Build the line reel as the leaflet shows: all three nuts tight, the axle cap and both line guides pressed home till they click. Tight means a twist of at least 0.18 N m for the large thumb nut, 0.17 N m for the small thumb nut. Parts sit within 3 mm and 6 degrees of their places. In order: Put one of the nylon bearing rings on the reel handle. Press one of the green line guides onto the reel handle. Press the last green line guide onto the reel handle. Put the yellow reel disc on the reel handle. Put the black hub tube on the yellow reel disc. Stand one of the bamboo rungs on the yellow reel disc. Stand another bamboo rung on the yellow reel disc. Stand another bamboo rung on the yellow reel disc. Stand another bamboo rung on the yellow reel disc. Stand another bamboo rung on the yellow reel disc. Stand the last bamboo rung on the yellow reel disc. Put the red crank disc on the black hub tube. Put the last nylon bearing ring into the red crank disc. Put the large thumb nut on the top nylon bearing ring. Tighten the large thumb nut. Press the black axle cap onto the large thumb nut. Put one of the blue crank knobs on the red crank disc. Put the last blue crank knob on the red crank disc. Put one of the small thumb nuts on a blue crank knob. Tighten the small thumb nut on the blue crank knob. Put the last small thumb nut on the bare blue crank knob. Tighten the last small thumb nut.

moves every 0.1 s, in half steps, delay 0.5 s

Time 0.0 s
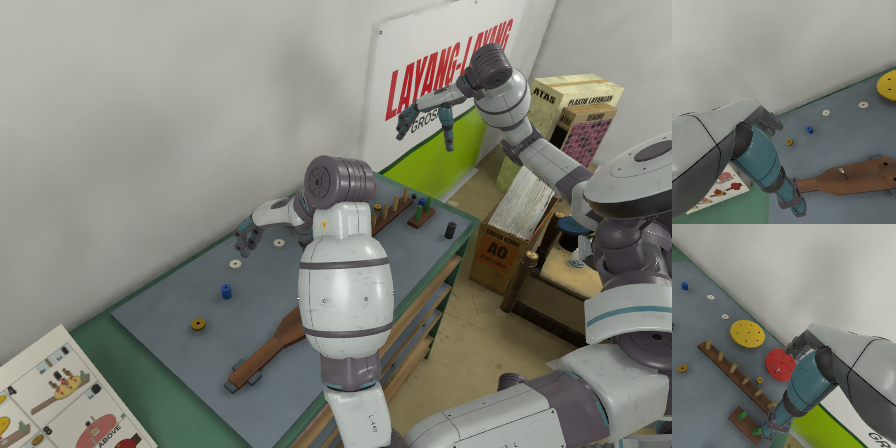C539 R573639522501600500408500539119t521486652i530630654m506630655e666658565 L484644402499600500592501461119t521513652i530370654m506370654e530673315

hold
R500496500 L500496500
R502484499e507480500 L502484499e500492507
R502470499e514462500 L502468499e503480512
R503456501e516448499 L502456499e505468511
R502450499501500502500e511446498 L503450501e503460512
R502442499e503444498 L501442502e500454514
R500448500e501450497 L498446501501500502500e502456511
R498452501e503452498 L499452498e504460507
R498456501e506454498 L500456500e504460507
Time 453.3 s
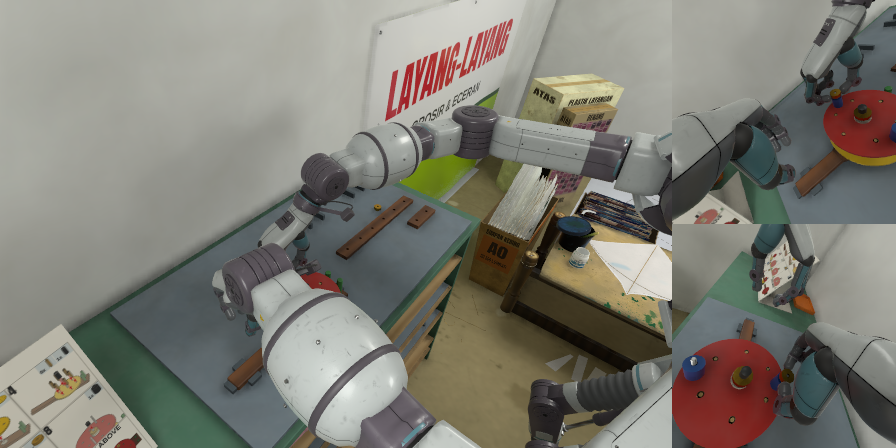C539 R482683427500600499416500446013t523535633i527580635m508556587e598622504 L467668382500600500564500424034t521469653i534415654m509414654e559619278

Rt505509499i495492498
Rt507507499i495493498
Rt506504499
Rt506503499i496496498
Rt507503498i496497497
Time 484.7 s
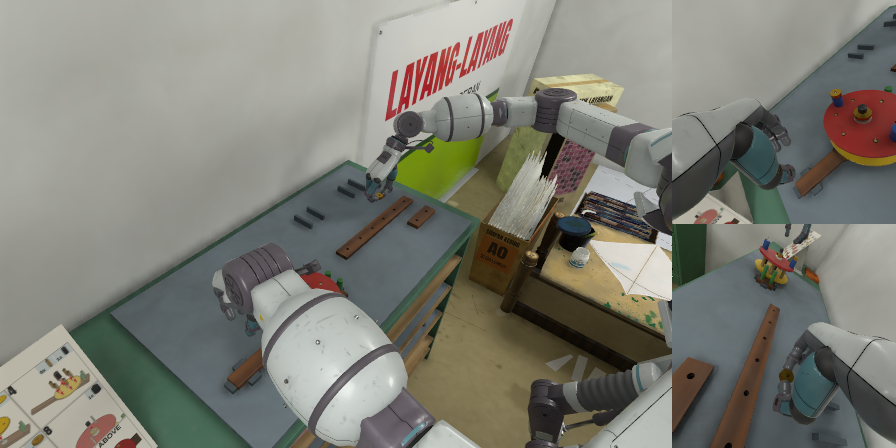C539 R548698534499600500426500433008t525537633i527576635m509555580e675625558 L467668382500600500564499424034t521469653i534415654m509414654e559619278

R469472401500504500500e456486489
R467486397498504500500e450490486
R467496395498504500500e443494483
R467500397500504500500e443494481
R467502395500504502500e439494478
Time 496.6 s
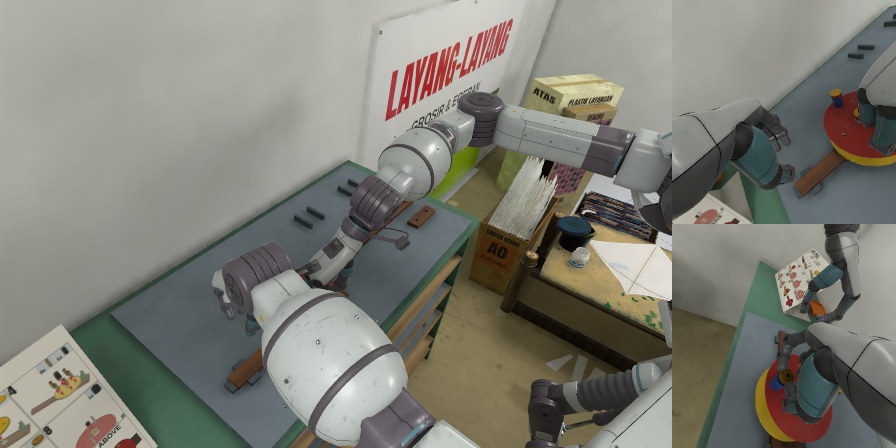C539 R508682406500600500416500446001t513541633i537571634m509555588e601616510 L467668382500600500564500424034t521469653i534415654m509414654e559619278

Rt503499500i498502500
Rt502498499i499505500
Rt500498499i500505500
Rt496499499i504503500
Rt490501500i510499500
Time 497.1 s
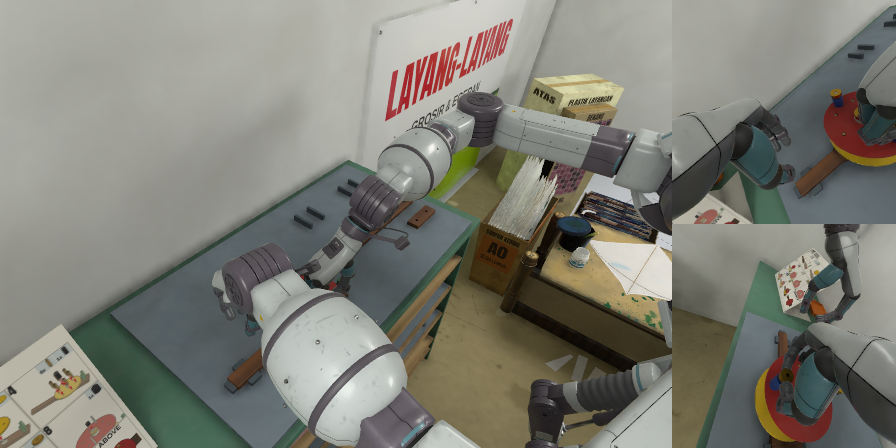C539 R508682406500600500416500446007t522538633i529575634m509555588e601616510 L467668382500600500564499424034t521469653i534415654m509414654e559619278

Rt487503500i513495500
Rt488504500i510494500
Rt495506500i504494500
R500502500t502508499i498493498
Rt506509498i495491497
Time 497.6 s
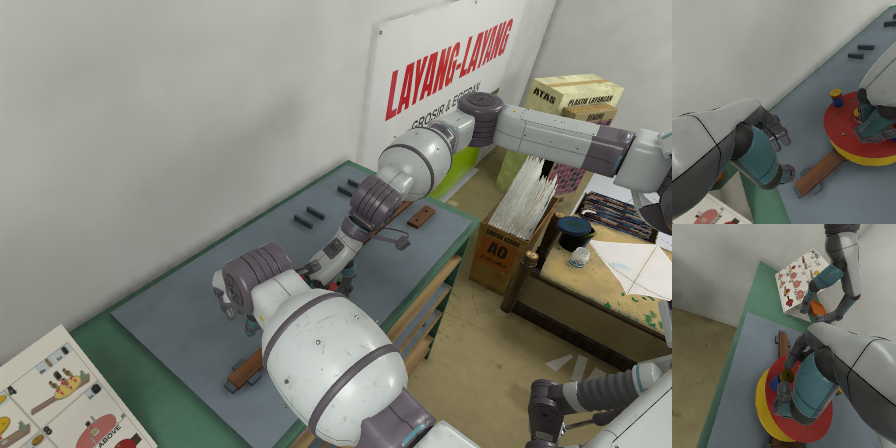C539 R508682406500600500416500446012t523535632i528580635m509555588e601616510 L467668382500600500564500424034t521469653i534415654m509414654e559619278

Rt506506499
Rt506504499i496495498
Rt506504499i495496498
Rt508503498i495497498
Rt509503498i495497498
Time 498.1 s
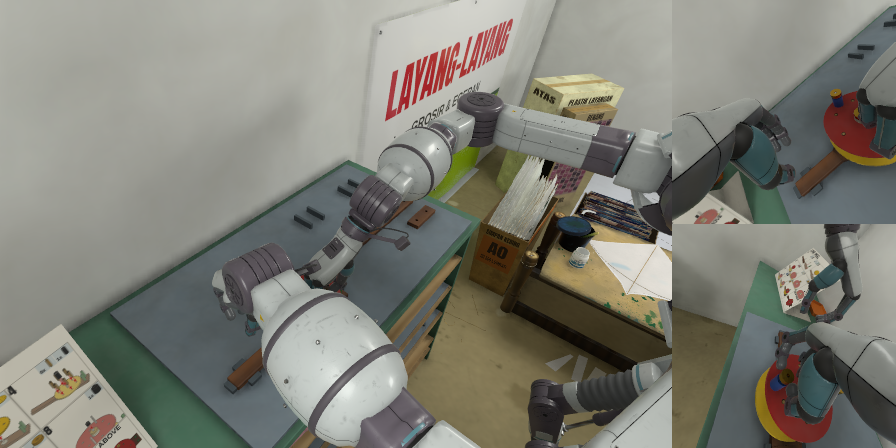C539 R508682406500600500416500446002t510541633i540573634m509555588e601616510 L467668382500600500564500424034t521469653i534415654m509414654e559619278

Rt510504497i495497497
Rt509505497i494496497
Rt509506497i495496497
Ri496495498
Rt504499500i498501500
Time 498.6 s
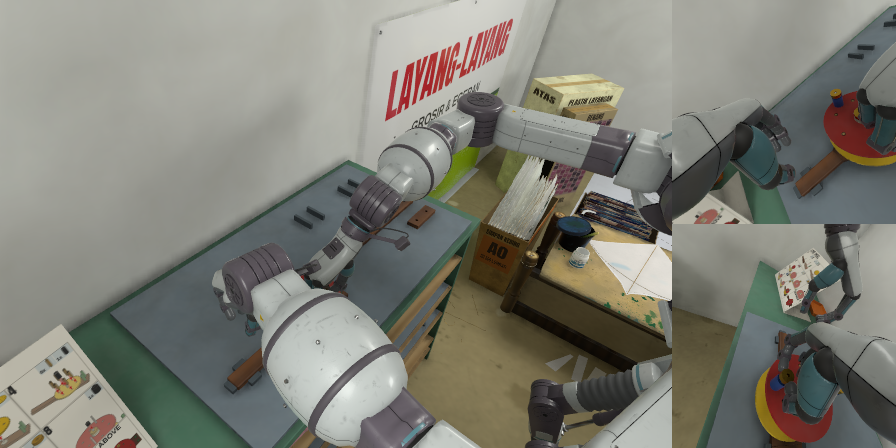C539 R508682406500600500416500446002t514541633i536572635m509555588e601616510 L467668382500600500564500424034t521469653i534415654m509414654e559619278

Rt502498500i499503500
Rt501497500i500505500
Rt498498499i503503499
Rt493500500i508501500
Rt488502500i512497500
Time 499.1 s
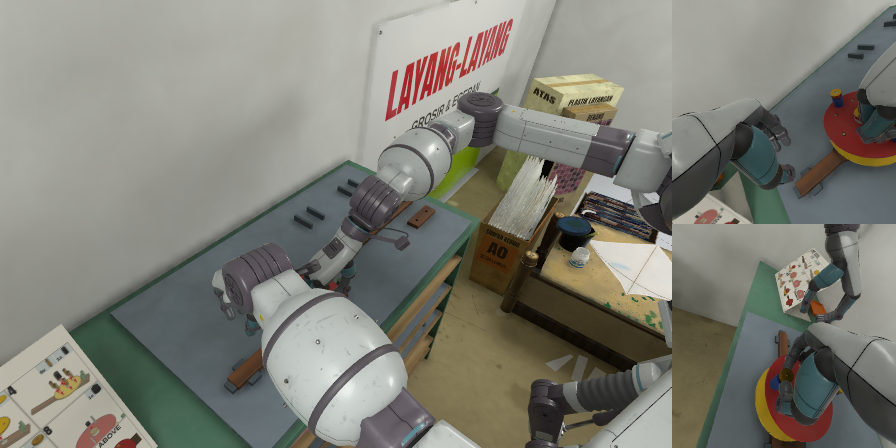C539 R508682406500600500416500446007t523538633i528576635m509555588e601616510 L467668382500600500564499424034t521469653i534415654m509414654e559619278

Rt486505500i511494500
Rt491506500i506494500
Rt499507499i500493499
Rt505508499i496492498
Rt506508498i495492497
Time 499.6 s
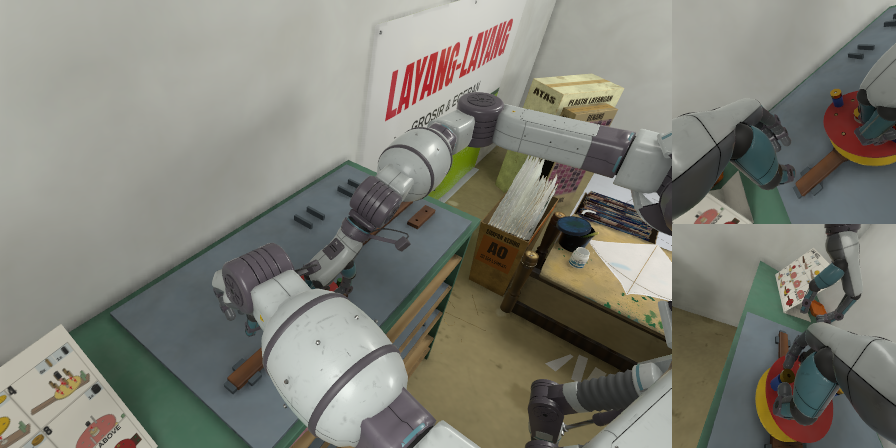C539 R508682406500600500416500446013t522534633i530580634m509555588e601616510 L467668382500600500564500424034t521469653i534415654m509414654e559619278

Rt506505499i496495498
Rt506504498
Rt508503498i496496498
Rt508503498i495497498
Rt509504498i494497498
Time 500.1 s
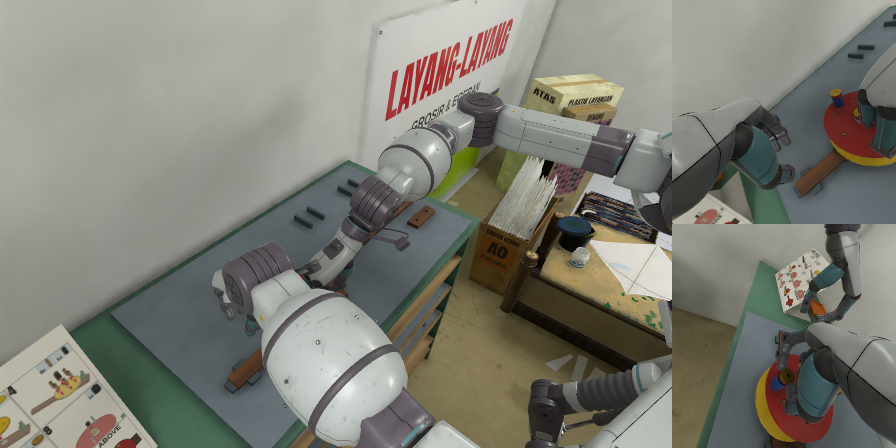C539 R508682406500600500416500446001t511542633i539571634m509555588e601616510 L467668382500600500564500424034t521469653i534415654m509414654e559619278

Rt509504497i494497497
Rt510505497i495496497
Ri496495497
Rt507507497
Rt502499500i498502500
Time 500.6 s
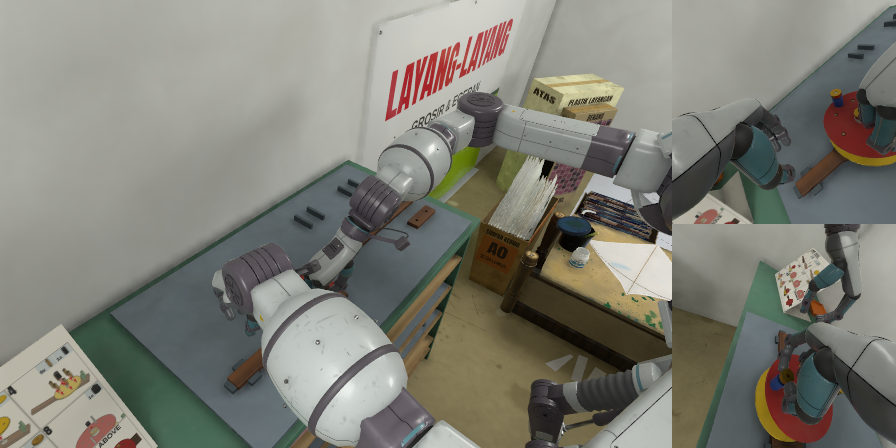C539 R508682406500600500416500446003t515540633i536572635m509555588e601616510 L467668382500600500564499424034t521469653i534415654m509414654e559619278

Rt502498499i500505500
Rt500498499i501505500
Rt495499500i505502500
Rt489501500i510498500
Rt486503500i512495500
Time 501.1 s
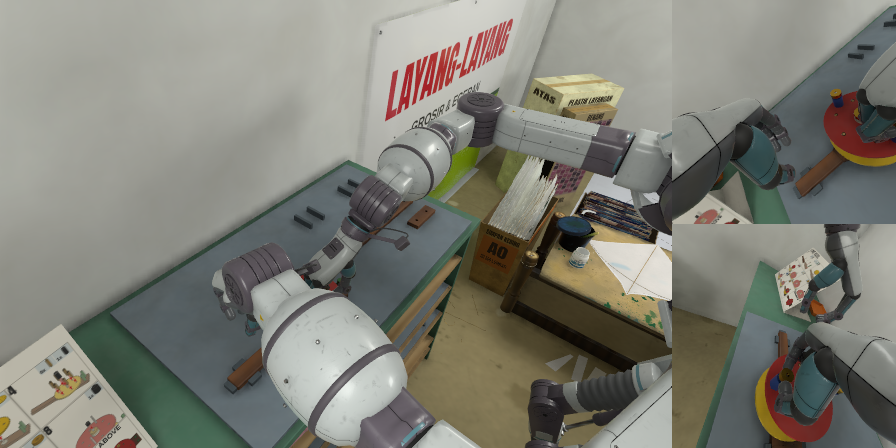C539 R508682406500600500416500446008t523537633i527575635m509555588e601616510 L467668382500600500564499424034t521469653i534415654m509414654e559619278

Rt489505500i509494500
Rt496506499i503494499
Rt503508499i498492498
Rt506509498i495491497
Rt507506499i496494498
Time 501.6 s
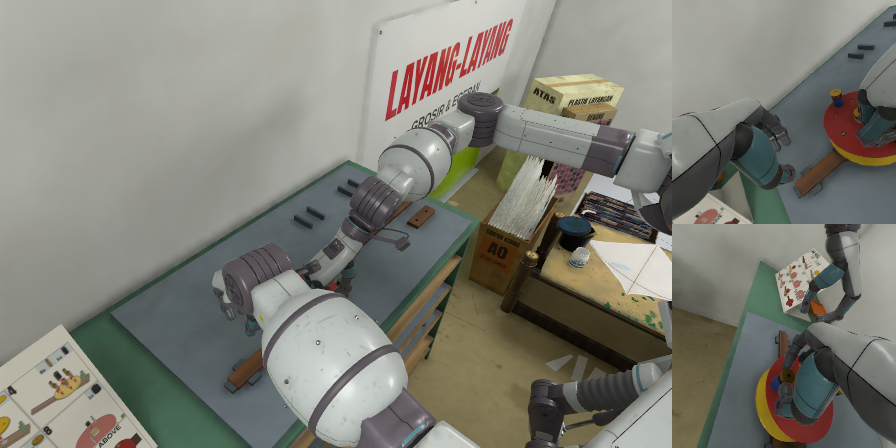C539 R509682406500600500416500446012t519535633i532580635m509555588e601616510 L467668382500600500564500424034t521469653i534415654m509414654e559619278

Ri496496498
Rt507504499i496497498
Rt508503498i495497498
Rt509503498i495497498
Rt509504497i494497497
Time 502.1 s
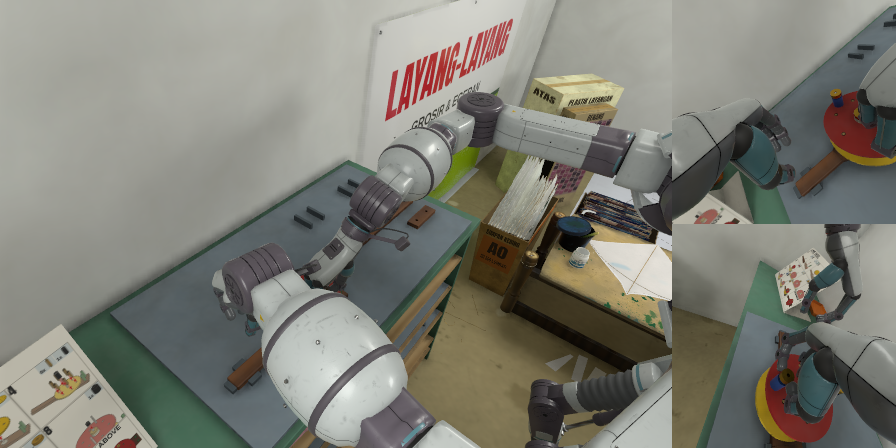C539 R508682406500600500416500446000t511542632i539570634m509555588e601616510 L467668382500600500564500424034t521469653i534415654m509414654e559619278

Rt509505497i494496497
Rt509506497i495496497
hold
Rt504499500i498501500
Rt502498500i499504500
